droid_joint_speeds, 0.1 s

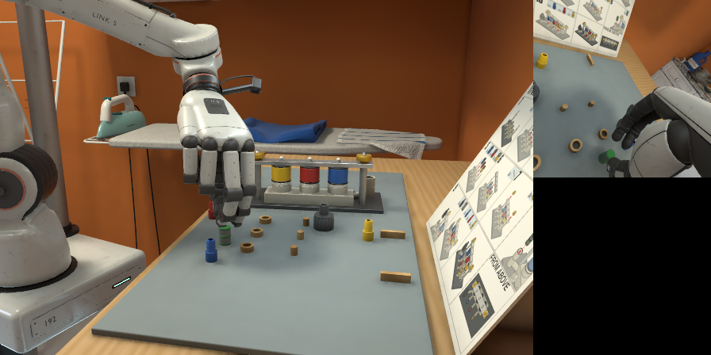R joints -37 -17 130 -66 78 67, 438 108 66, -2 -12 -99, 81 -58 5, 26, tips 22 43 176, 33 91 177, 9 90 177, -14 57 93, -30 56 84. Torso joints 368. Base. Camera 872 -500 320, -49 83 -26, 86 50 -1

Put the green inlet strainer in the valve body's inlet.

[0.00, 0.07, 0.11, -0.01, -0.15, 0.20, 0.94, -0.003, -0.018, 0.009, 0.000, 0.013, 0.000, 0.000, 0.000, 0.000, 0.000, 0.000, 0.000, 0.000, 0.000, 0.000, 0.000, 0.000, 0.000, 0.00]
